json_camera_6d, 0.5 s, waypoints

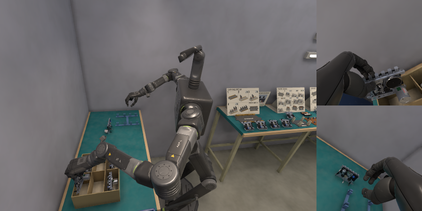R -236 -5 1315, -40 82 41, -90 -28 -34, 15, tips 15 32 124, 24 62 126, 7 62 125, -10 40 66, -22 40 59. L -392 331 760, -34 81 47, 92 18 35, 10, tips 14 -35 124, 23 -58 125, 5 -62 126, -10 -43 56, -22 -42 51. Base. Camera 1686, 8 -86 -50
{"right": {"position": [-0.236, -0.005, 1.315], "rotation": [0.164, 0.503, -0.849, -0.900, -0.276, -0.337], "gripper": 0.015, "thumb": [0.015, 0.032, 0.124], "index": [0.024, 0.062, 0.126], "middle": [0.007, 0.062, 0.125], "ring": [-0.010, 0.040, 0.066], "little": [-0.022, 0.040, 0.059]}, "left": {"position": [-0.392, 0.331, 0.760], "rotation": [-0.201, -0.555, 0.807, 0.918, 0.181, 0.353], "gripper": 0.010, "thumb": [0.014, -0.035, 0.124], "index": [0.023, -0.058, 0.125], "middle": [0.005, -0.062, 0.126], "ring": [-0.010, -0.043, 0.056], "little": [-0.022, -0.042, 0.051]}, "base": [0.000, 0.000, 0.000]}

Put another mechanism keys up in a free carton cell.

{"right": {"position": [-0.236, -0.005, 1.315], "rotation": [0.164, 0.502, -0.849, -0.900, -0.276, -0.337], "gripper": 0.015, "thumb": [0.015, 0.032, 0.124], "index": [0.024, 0.063, 0.126], "middle": [0.007, 0.062, 0.125], "ring": [-0.010, 0.041, 0.066], "little": [-0.021, 0.040, 0.059]}, "left": {"position": [-0.392, 0.329, 0.761], "rotation": [-0.200, -0.555, 0.808, 0.918, 0.183, 0.353], "gripper": 0.000, "thumb": [0.016, -0.057, 0.116], "index": [0.022, -0.048, 0.122], "middle": [0.005, -0.047, 0.118], "ring": [-0.010, -0.043, 0.055], "little": [-0.021, -0.041, 0.052]}, "base": [0.000, 0.000, 0.000]}
